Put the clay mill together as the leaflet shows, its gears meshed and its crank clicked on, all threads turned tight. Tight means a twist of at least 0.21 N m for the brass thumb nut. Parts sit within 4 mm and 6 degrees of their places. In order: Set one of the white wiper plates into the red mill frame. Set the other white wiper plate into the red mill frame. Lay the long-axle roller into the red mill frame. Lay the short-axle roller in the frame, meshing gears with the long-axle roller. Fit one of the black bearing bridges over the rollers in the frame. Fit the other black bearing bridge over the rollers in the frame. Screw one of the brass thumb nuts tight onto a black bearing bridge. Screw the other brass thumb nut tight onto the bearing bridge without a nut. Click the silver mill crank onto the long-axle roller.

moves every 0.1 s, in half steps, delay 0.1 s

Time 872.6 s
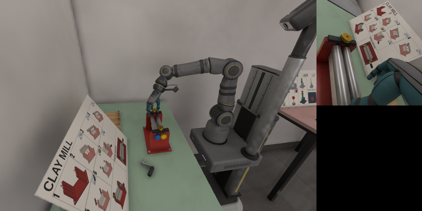C529 R498600414500600500433500426034t517505604i512566605m505536562e591542429

R469500512500496500500t496509500
R472500523500496500500t492508500
R481500531500494500500
R492502535500494500500t488499501
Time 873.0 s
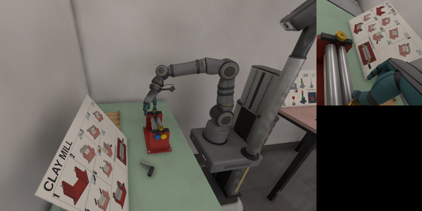C529 R494600415500600500435500424020t521519604i512566605m505536562e586542428

R507502535500494500500t488494501
R519504530t490490501
R527502521500496500500t494487501
R531502507500496500500t500486501
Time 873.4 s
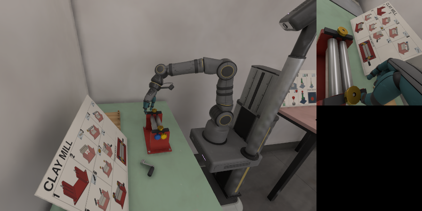C529 R495600420500600500437500422019t506520604i512566605m505536562e585542428

R528500501500496500500t503489500
R521500504t506493500
R515500509500498500500t506497500
R511500516t505503500
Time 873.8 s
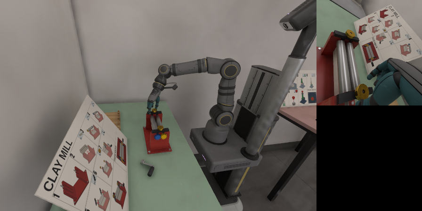C529 R499600421500600500439500421032t509507604i512566605m505536562e589542429

R508500514t503505500
R505500510t502505500
R501500506
hold
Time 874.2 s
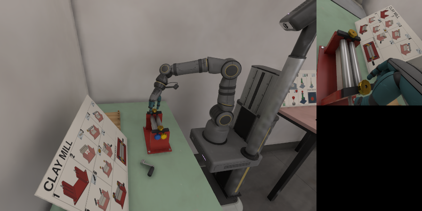C529 R501600422500600500439500421029t512510604i512566605m505536562e590542429

hold
R497500501500514500500
R497500501500528500500
R499498502500540500500
R499498502500540500500
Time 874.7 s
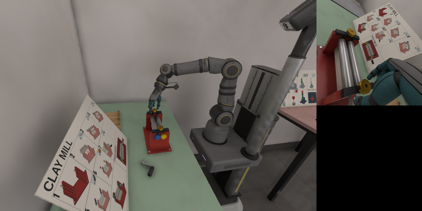C529 R501600423500600500434500425028t513511604i512566605m505536562e591542429

R499498502500530500500
hold
hold
Rt500502500i500497500
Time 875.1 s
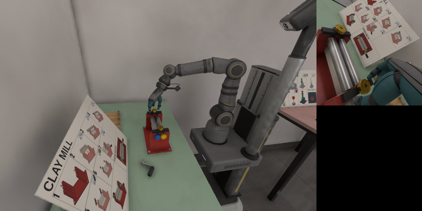C529 R501600423500600500421500438028t513511604i512566605m505536562e596541429

Rt500505500i500495500
hold
Rt500504500i500495500
Rt500504500i500495500
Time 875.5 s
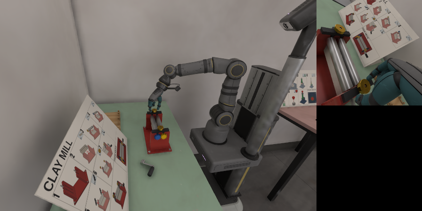C529 R501600423500600500421500439022t513515604i513562605m505536562e596541429

Rt500504500i500495500
Ri500495500
Rt500504500i500495500
Rt500504500i500500499
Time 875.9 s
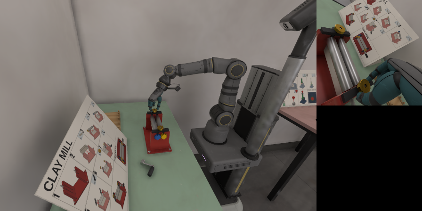C529 R501600423500600500421500439015t513520604i513558606m505536562e596541429

Rt500504500i500501500
Rt500505499i501492498
Rt501518494i503478493m500500498
Rt503529488i506467485m500500497
Rt504532485i507465482
Rt504532485i507466483m500500497
Rm500500497
Rt504532485
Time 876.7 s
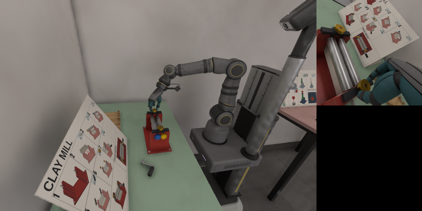C529 R501600423500600500421500439011t513523604i512556605m505536559e596541429

Rm500500497
hold
hold
Rm500500498
R500500500500508500500
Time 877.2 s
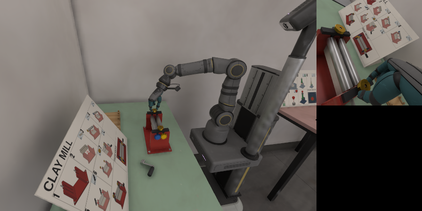C529 R501600423500600500421500439011t513523604i512556605m505536555e596541429

R500500500500518500500
R500500500500526500500m500501499
R501500498500528500500
R501500498500528500500
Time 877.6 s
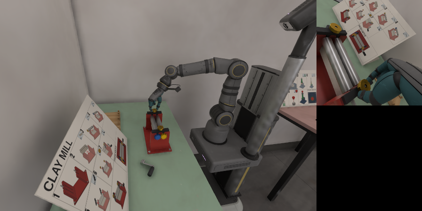C529 R501600423500600500415500447011t513523604i512556605m505537553e598541429

R499500497500528500500
R498500499500530500500
R498500499500528500500
hold
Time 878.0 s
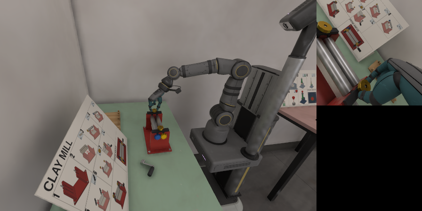C529 R501600423500600500408500462011t512523604i512555605m505537553e601542429

R500500500500510500500
hold
hold
hold
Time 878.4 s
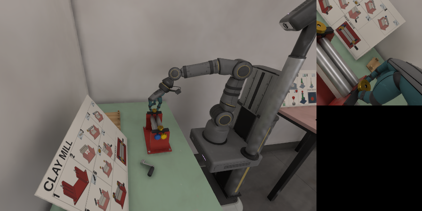C529 R501600423499600500405499468011t512523604i512555605m505537553e602542428

R498500499501512498500
R498500499501524498500
R498500499500536500500
R500500500500538500500
R500500500500540500500
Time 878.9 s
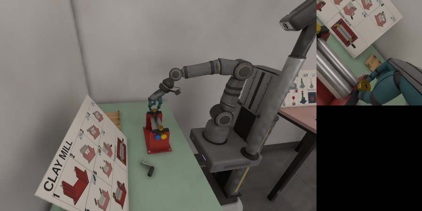C529 R501600423500600500403500475011t511522604i513555605m505537553e603542428

R500500500500540500500t507533485
R498500499500540500500
R498500499500538500500
R498500499500526500500
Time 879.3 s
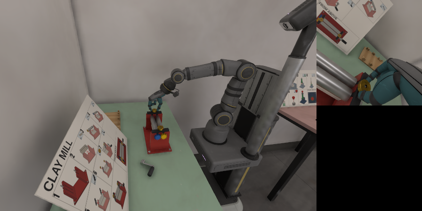C529 R501600423500600500400500501011t512522604i512555605m505537553e605542425

R498500499500514500500
hold
hold
hold
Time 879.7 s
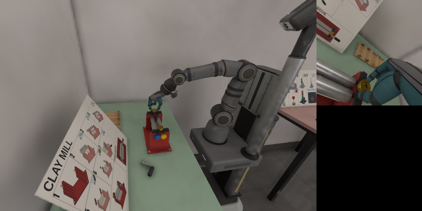C529 R501600423500600500401500512012t512522604i513555605m505537553e605542424

R498500499500514500500
R498500499500528500500
R498498499500538500500
R498498499500542500500
R498500499500542500500
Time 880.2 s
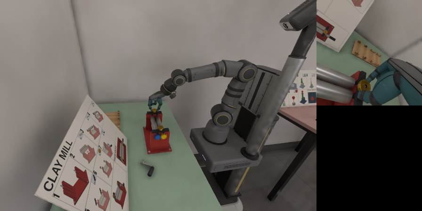C529 R501600423500600500403500524012t512522604i513555605m505537553e605542423

R498500499500542500500
R498500499500542500500
R498498499500542500500
R498498499500542500500
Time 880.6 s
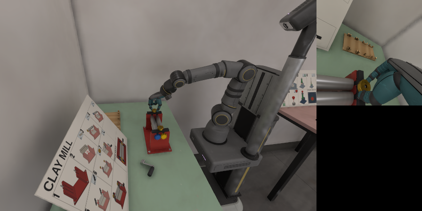C529 R501600423500600500410500544012t512522604i513555605m505537553e603542421

R498498499500540500500
R498498499500530500500
hold
hold
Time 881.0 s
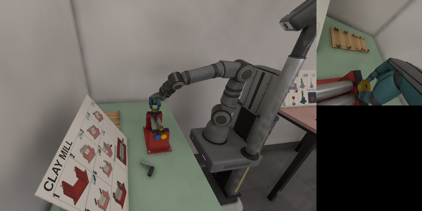C529 R501600423500600500423500563011t511522604i513555605m505537553e599542421

hold
hold
R497500501500512500500
R499502502498526499500
R498502503498536499500t509533484i507467483
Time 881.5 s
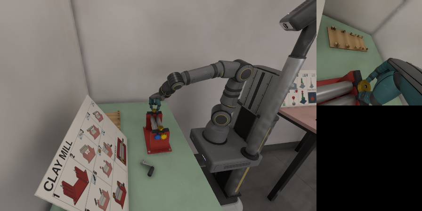C529 R501600423500600500426500568011t511522604i513555605m505537553e598542421

R498502503498540499500
R497502501501540498500
R497502501501540498500
R497502501501540498500i507468484
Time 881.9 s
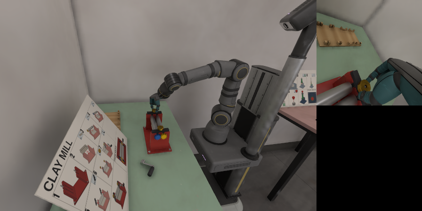C529 R501600423500600500442500582012t511522604i513555605m505537553e593542423

R497502501500538500500
R497502501500528500500
hold
hold
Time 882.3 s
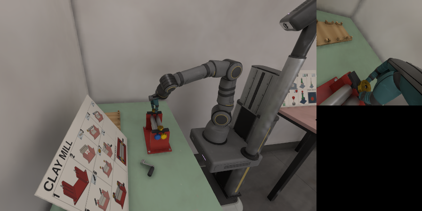C529 R501600423500600500459500591012t510522604i513555605m505537553e587542424

hold
R499500502500510500500t512534484
R499500502500518500500
R499500502500526500500
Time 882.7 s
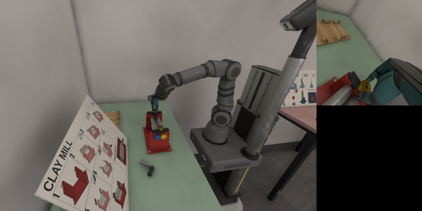C529 R501600423500600500463500593012t509522604i513555605m505537553e586542425

R497500501500526500500
R497500501500520500500
hold
hold
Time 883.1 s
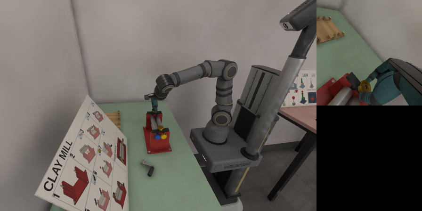C529 R501600423500600500476500597012t510522604i513555605m505537553e582543426

hold
R499500502500510500500
R499500502500518500500t513534484i506469485
R499500502500524500500
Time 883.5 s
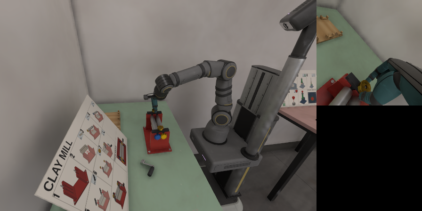C529 R501600423500600500479500598012t509522604i513555605m505537553e582543426

R496500500500524500500
hold
R493502500500510500500
Rt513534483
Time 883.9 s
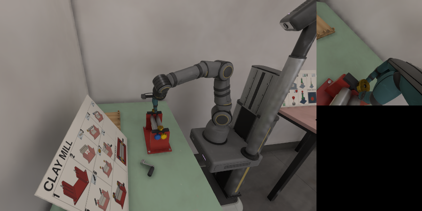C529 R502600423500600500490500600011t510522604i513554605m505537553e578544426

hold
R493500500
Rt511527489i504476490
Rt504509498i501491498
Rt500499500i500501500
Rt500499500
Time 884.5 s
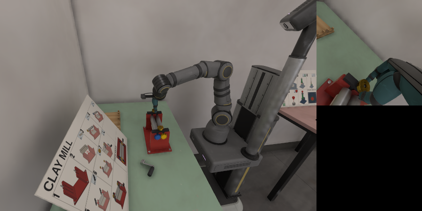C529 R501600423500600500491500600012t509522604i513555605m505537553e578544427

Rt501499500i500501500
Rt502499500i500501500
Rt502495500i500505500m500500501
Rt504493500i500508499m500499505
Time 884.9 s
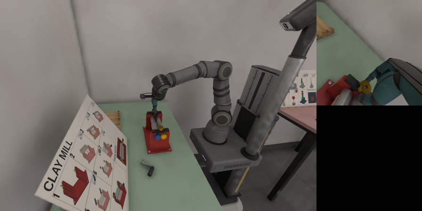C529 R501600423500600500492500600016t509519604i513558606m505537553e578544427

Rt503495501i500506500m500500505
Rt502498500i500503500m500500505
R500498500t501501500m500500505
R500490500i500499500
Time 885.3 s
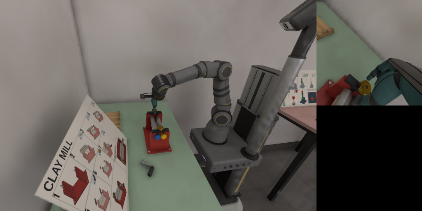C529 R501600423500600500492500600025t512514604i513564605m505537559e578544427

R500482500
R499472502m500500501
R499468502
R499474502
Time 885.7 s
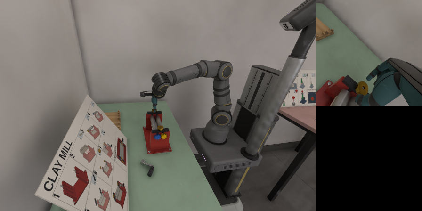C529 R501597423500600500492500600023t513515604i513564605m505536562e578544427

hold
hold
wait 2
Ri500501500m500500501
Rt500494501i501508501m499501510
